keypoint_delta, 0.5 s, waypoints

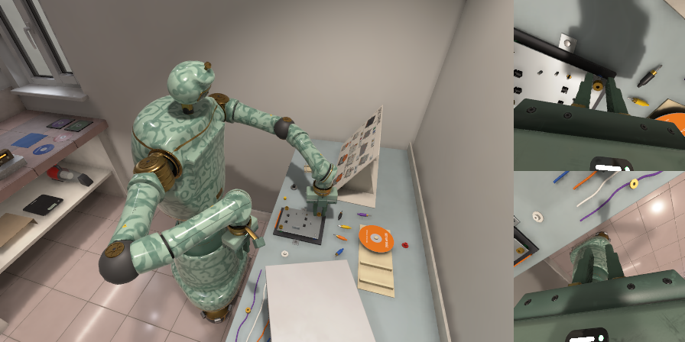R -81 722 494, -1 100 0, -59 0 -81, 21. L 204 821 733, 1 100 0, 99 -1 -11, 23. Base. Camera 857, -3 63 78, 100 5 0

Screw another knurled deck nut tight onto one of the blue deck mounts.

R500500499500501500500501500 L497503497483500543519499454 B500500500
